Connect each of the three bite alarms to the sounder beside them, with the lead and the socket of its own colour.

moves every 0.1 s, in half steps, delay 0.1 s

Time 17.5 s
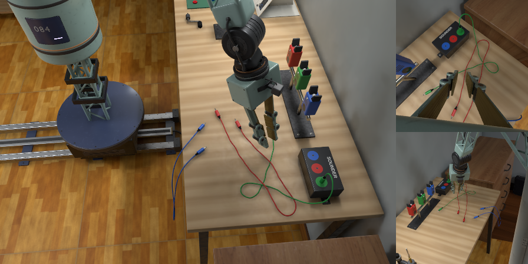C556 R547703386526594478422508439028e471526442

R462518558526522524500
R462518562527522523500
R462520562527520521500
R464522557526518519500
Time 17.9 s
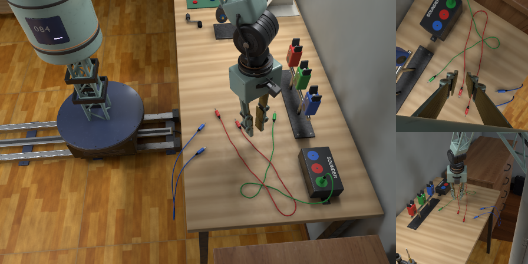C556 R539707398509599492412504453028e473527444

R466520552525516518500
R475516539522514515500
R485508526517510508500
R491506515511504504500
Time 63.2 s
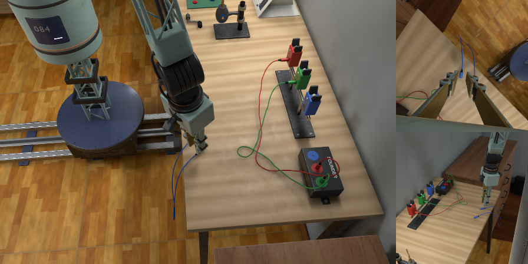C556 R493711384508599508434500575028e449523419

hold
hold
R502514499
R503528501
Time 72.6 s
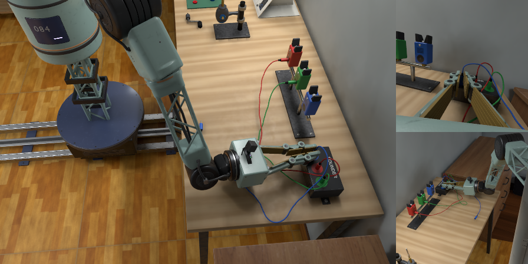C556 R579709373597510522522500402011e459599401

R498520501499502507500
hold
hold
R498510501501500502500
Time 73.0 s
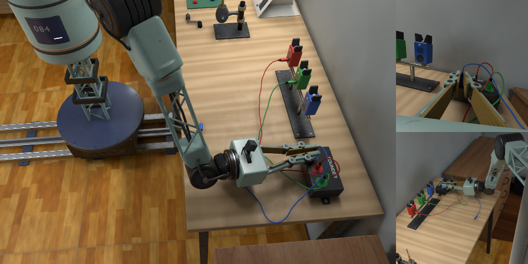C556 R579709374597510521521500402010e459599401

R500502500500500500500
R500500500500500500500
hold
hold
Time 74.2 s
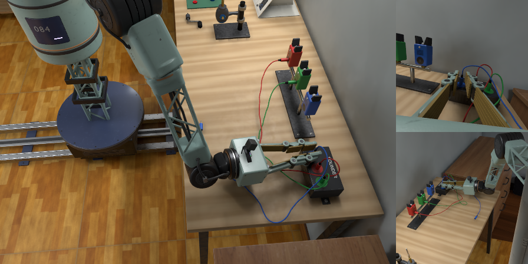C556 R579707373597510521521500402022e459597401

R503482501
hold
hold
hold
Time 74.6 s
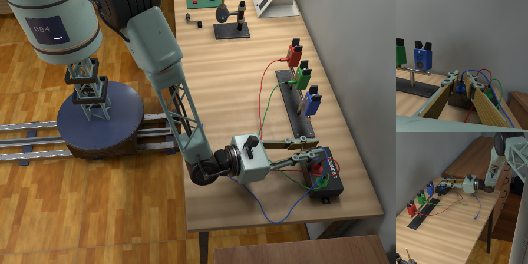C556 R580704374597510521521500402022e459593401

R500498500500500500478
hold
hold
hold
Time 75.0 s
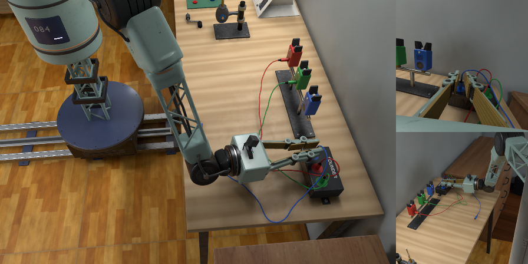C556 R580704374597510521521500402011e459593401

hold
hold
R500504500
R500510500
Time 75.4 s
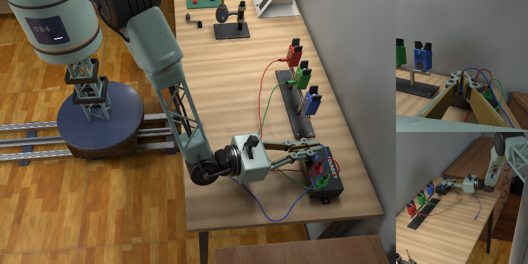C556 R580704374597510521521500402005e459593401

R500516500499500503500
R500522500
R500526500501500506500
R500532500501500506500
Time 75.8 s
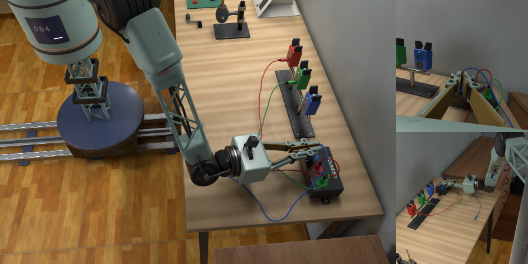C556 R580704374597509521521499402005e459594401

R501538502499500509500
R499544503498502510500
R498544501
hold
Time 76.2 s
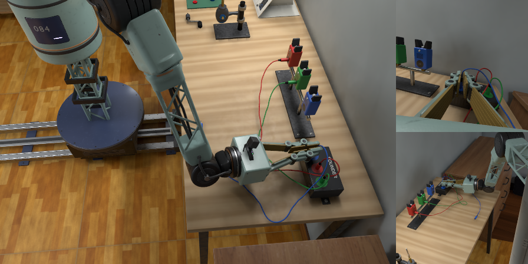C556 R580705374597510521521499402006e459595401

hold
hold
R498528501
R498518501500500504500
R498506501501500502500
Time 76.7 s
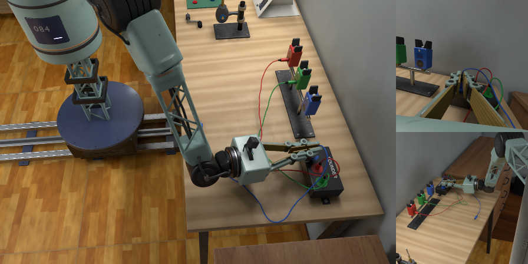C556 R580705374597510521522499402006e459595401

R498498501502500499500
R498496501
hold
hold
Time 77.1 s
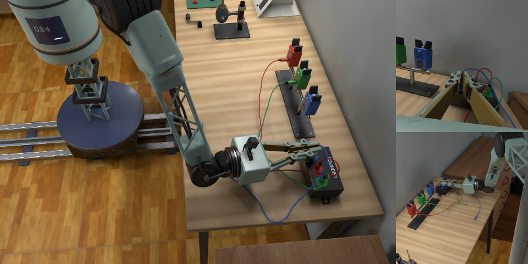C556 R580705374597509521521500402006e459595401

R499496498500500500522
hold
hold
R498496501
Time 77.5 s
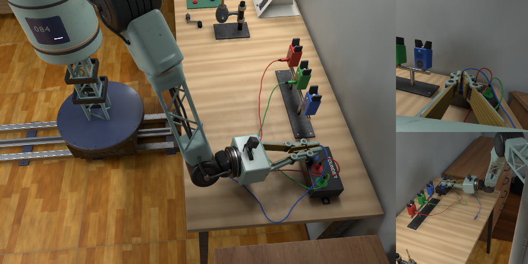C556 R580705374597510521522500402007e459594401

hold
hold
R492498497
R478494494
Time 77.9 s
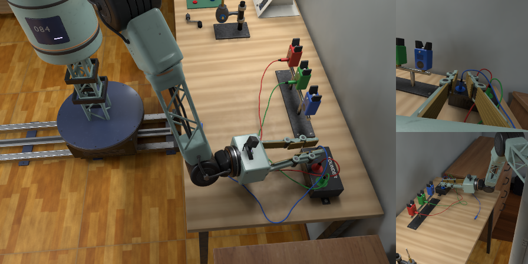C556 R580704374597510521521500402028e459594401

R460488493502504506500
R450486495507510512500
R453486503511514519500
R465492509513518525500
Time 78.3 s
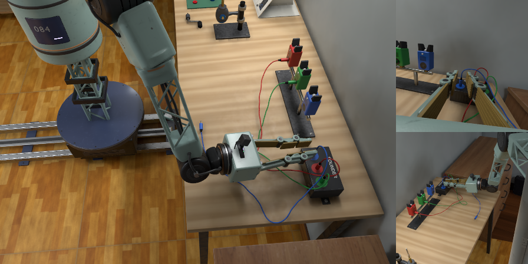C556 R572702372598513517517503402028e456586399

R471496514512520528500
R474498516513520529500
R473498514513522531500
R471496513512522532500
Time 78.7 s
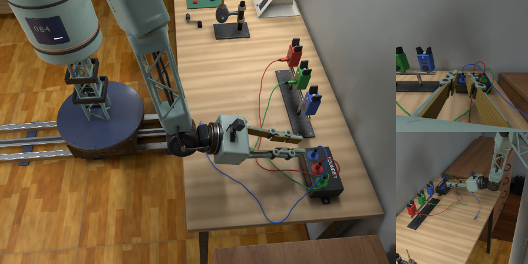C556 R565701375596529504500514401028e456566404

R470496515509522531500
R470498515509522531500
R469498518512524532500
R469496518512524532500
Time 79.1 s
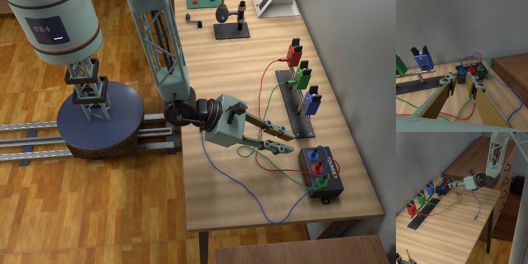C556 R558700377588548492480519404028e458548413

R466496517509524531500
R464498518511526530500
R462498518511528530500
R462498518511528530500
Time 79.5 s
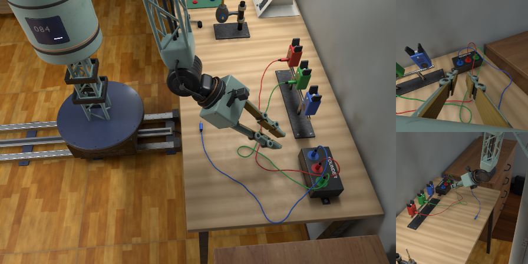C556 R551699381574565482460521411028e460533423

R461498521512528528500
R459500522514528527500
R457500521514528527500
R457504521516528526500
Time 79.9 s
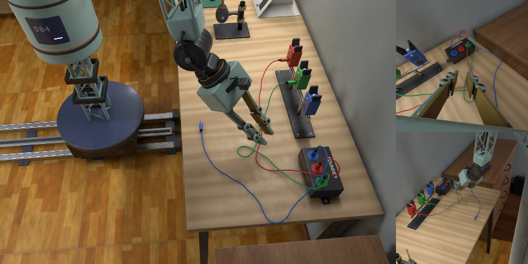C556 R542699385557578475439519423028e461522433

R456506523517528523500
R454506524518528523500
R452508525518528523500
R449510524518528523500
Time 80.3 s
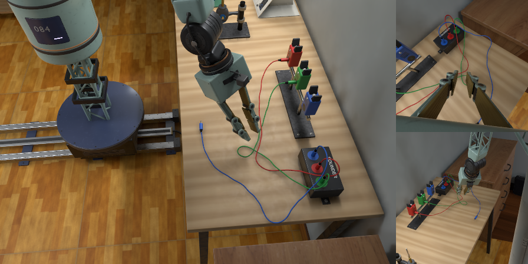C556 R532700390539589476422517439028e462516440

R448514525519528520500
R446514526521528519500
R445518528523528518500
R441522530523528518500
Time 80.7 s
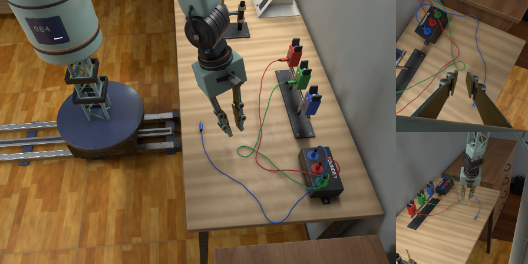C556 R521702395522596482410513459028e462515441

R439526531523526518500
R439524531525526518500
R443522529524526516500
R448522525523524514500
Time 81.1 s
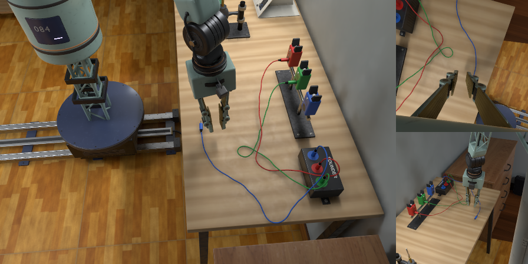C556 R508707401508600495402507479028e461517438

R457518521520520511500
R470512515515514509500
R483506512509508505500
R492504506505504502500
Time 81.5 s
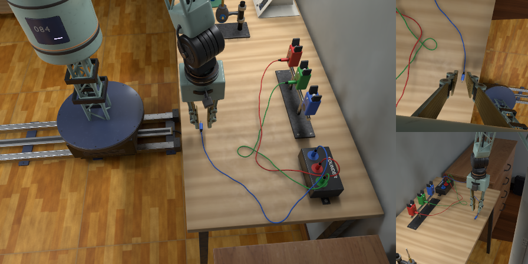C556 R499710406501600508400501495028e459520433

hold
hold
hold
R500514500
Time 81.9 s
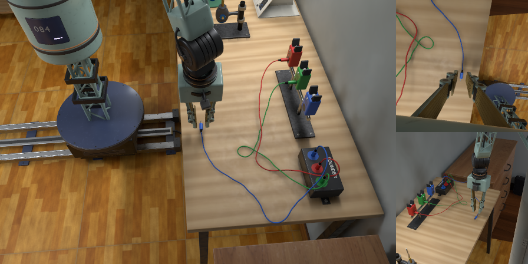C556 R497711406500599510400500497028e459520432

R497528503500502500500
R499540507500506500500
R497542508500506500500
R498536505
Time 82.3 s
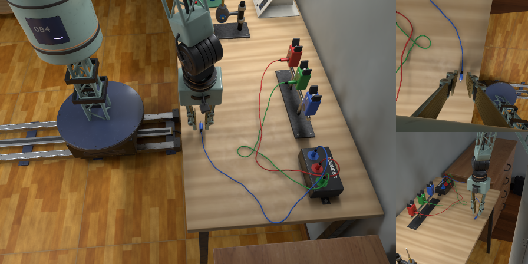C556 R497716407500599511400500499028e461524431

R499524503
R499512503
R500508500
R500504500
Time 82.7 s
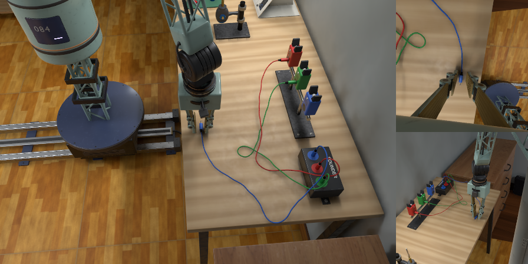C556 R497722408500599511400500500028e463529429

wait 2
R500502500500500500490
R500502500500500500490
R500502500500500500490
hold
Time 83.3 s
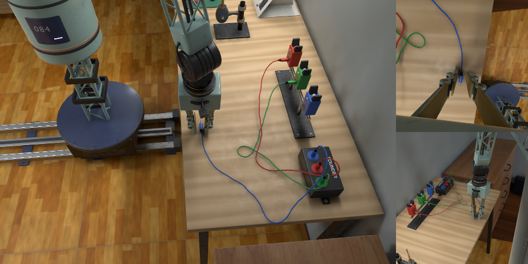C556 R497722408500599510400500500027e463529429

R500502500500500500482
hold
hold
hold
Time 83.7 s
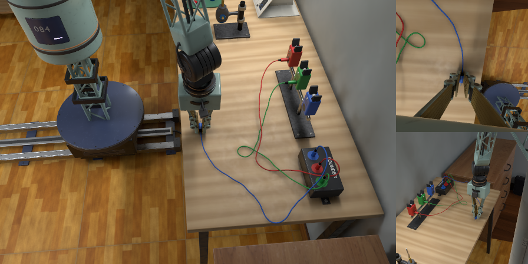C556 R497722408500599510400500500011e463529429

R500492500
R501476497
R505456496500506500500
R511442495501514502500
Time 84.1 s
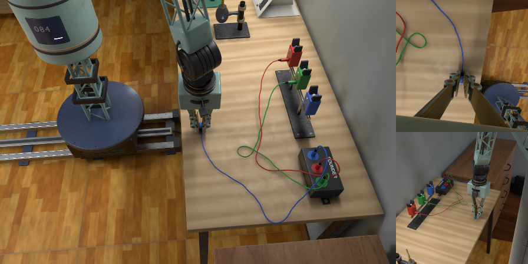C556 R497720408500599510400500500010e462527430

R520444496501522502500
R528460499500530504500
R534476498499534503500
R535482500499536503500
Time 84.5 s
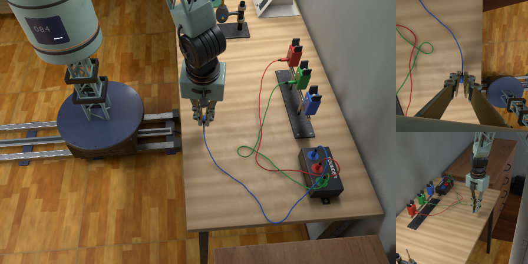C556 R501709407501600510401499516010e460520434

R535484500498536501500
R536484502498536501500
R533484501498536501500
R533484501500536500500
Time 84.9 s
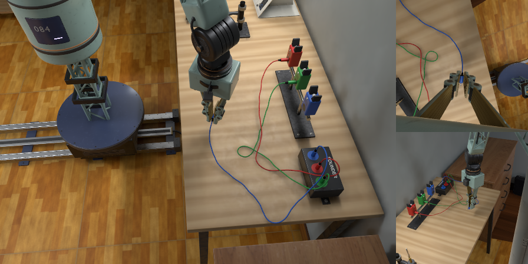C556 R508705407501600508409497542010e462519437

R535484500499536498500
R538484501500536500500
R538484503498538501500
R541484500497536499500
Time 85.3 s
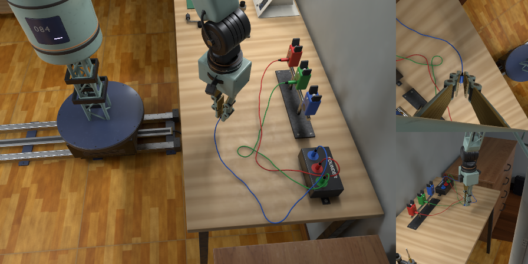C556 R516702408503600507424497565010e463518440

R544486501499536498500
R546486502499536498500
R551488502499536498500
R553490501499536498500
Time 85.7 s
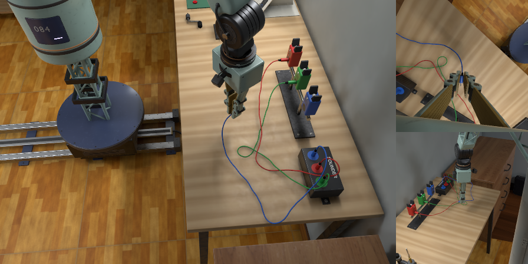C556 R525698408504600506445498584010e466518443

R561494500498536496500
R571496502498536494500
R575496502498536494500
R574498501499534494500
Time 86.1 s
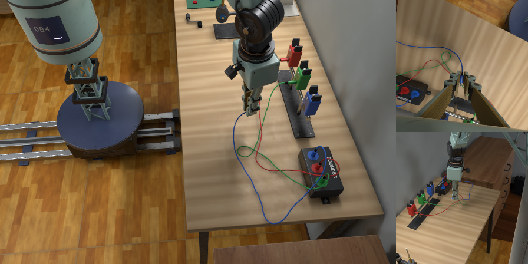C556 R538697408506600504470499595010e471521447

R564500501499526494500
R545500503499518494500
R524498500498510494500
R511498500498504496500
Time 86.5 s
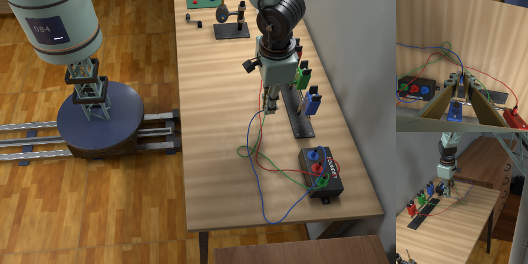C556 R552697409509600502490499600010e476526450

hold
hold
hold
R500500500500502500500
hold
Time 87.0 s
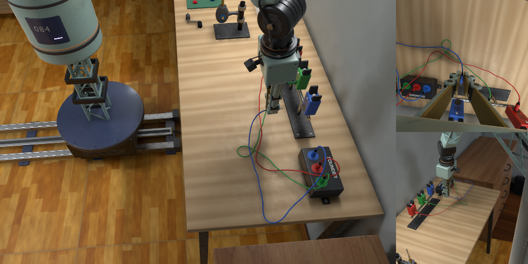C556 R553696409511599501492500600010e476526450

hold
R513500501
R529500503
R549502503
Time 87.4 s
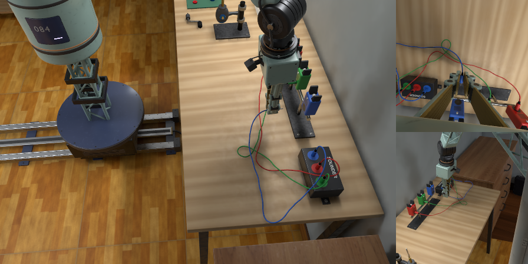C556 R554696409511599501493500600010e476526450

R560502503
R558502503
R546500502499500498500
R531500502
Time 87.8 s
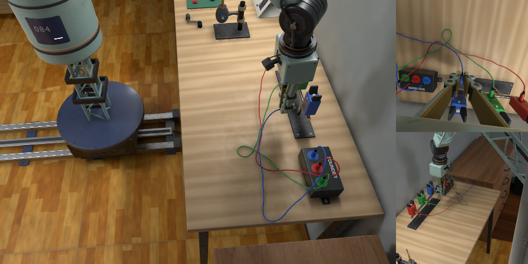C556 R566696410509600501493499600010e482533452

R520500502
R516498502
R515500500
hold
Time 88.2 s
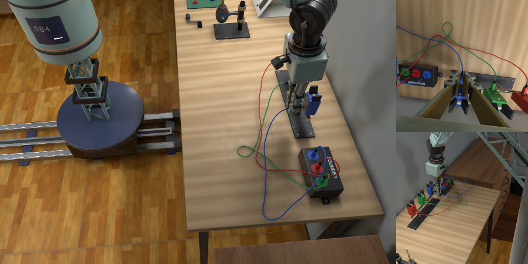C556 R571696410509600501493500600010e484536453

R504500500
hold
hold
R509500501
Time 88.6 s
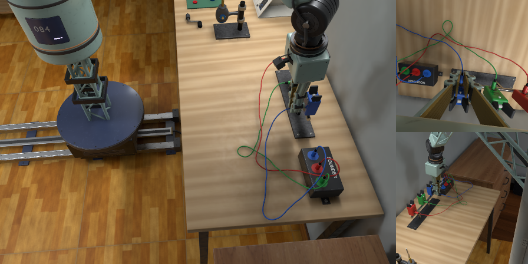C556 R572696410510599501493500600010e484537453

R515500500501500497500
R518500501500500496500
R518500501
R516498502
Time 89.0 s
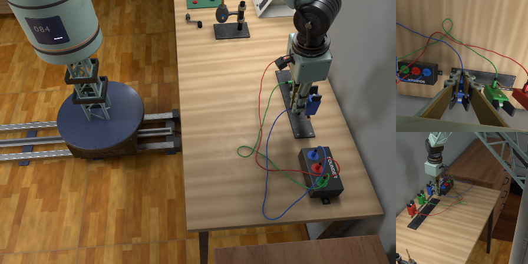C556 R574696410510599501493500600010e485538453

hold
hold
R517500499499500494500
R520500500
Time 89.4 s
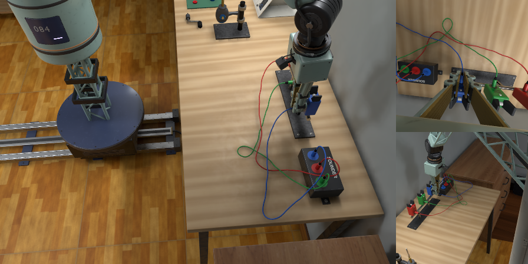C556 R574696410510599501493500600010e485538453

hold
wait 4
R515498500
R509498501500500496500
R503498501499500498500
